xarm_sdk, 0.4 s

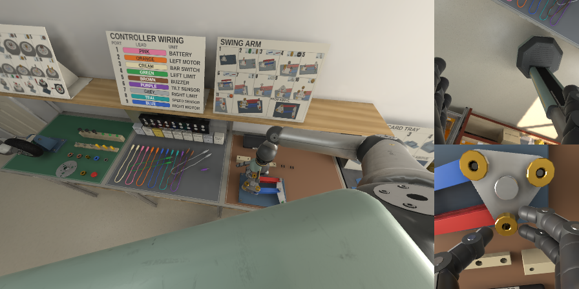R 378 -287 891, 0 0 -100, 43 90 0, 28, tips 0 -25 145, 23 22 147, 0 21 147, -23 99 132. L 361 428 1402, 0 0 -100, 0 -100 0, 126, tips 0 76 145, 23 -74 147, 0 -74 147, -23 -74 147. Base. Head -13 56. Camera 123 -16 1639, 54 -13 -83, -22 -97 0
right.set_servo_cartesian([378.3, -287.2, 891.0, -179.8, -0.1, 154.3])
right.set_gripper_position(190)
right.move_thumb(0.0, -24.7, 145.0)
right.move_index(23.0, 22.1, 146.6)
right.move_middle(0.0, 21.2, 146.6)
right.move_ring(-23.0, 99.3, 132.0)
left.set_servo_cartesian([361.2, 428.1, 1401.7, 179.9, 0.1, 0.0])
left.set_gripper_position(850)
left.move_thumb(0.0, 75.7, 144.9)
left.move_index(23.0, -74.0, 146.6)
left.move_middle(0.0, -74.0, 146.6)
left.move_ring(-23.0, -74.0, 146.5)
base.move(0.0, 0.0, 0.0)
head.move(-13.0, 55.9)

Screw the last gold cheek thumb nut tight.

right.set_servo_cartesian([378.6, -280.1, 890.6, -180.3, -0.2, 203.6])
right.set_gripper_position(188)
right.move_thumb(0.0, -23.9, 145.0)
right.move_index(23.0, 22.2, 145.9)
right.move_ring(-23.0, 101.5, 129.9)
left.set_servo_cartesian([361.2, 428.1, 1401.9, 179.9, 0.1, 0.0])
base.move(-0.1, 0.2, 0.0)
head.move(-12.9, 55.9)
